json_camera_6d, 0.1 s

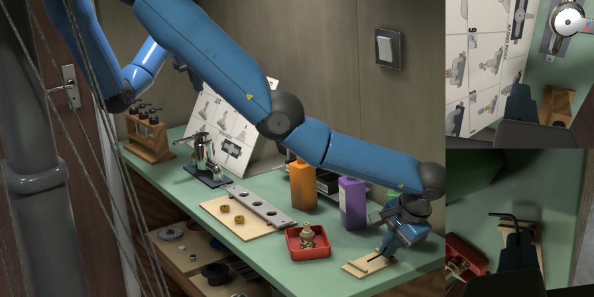R 356 216 1500, -19 69 70, 53 67 -51, 3. L -73 -183 2066, 24 83 50, -85 43 -31, 0. Base. Camera 801, -10 -93 -35
{"right": {"position": [0.356, 0.216, 1.500], "rotation": [0.824, -0.279, 0.493, 0.534, 0.673, -0.512], "gripper": 0.003}, "left": {"position": [-0.073, -0.183, 2.066], "rotation": [0.471, 0.345, -0.812, -0.848, 0.431, -0.309], "gripper": 0.000}, "base": [0.000, 0.000, 0.000]}

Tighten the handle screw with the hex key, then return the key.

{"right": {"position": [0.348, 0.221, 1.495], "rotation": [0.831, -0.275, 0.483, 0.525, 0.676, -0.517], "gripper": 0.000}, "left": {"position": [-0.073, -0.183, 2.066], "rotation": [0.471, 0.345, -0.812, -0.848, 0.431, -0.309], "gripper": 0.000}, "base": [0.000, 0.000, 0.000]}
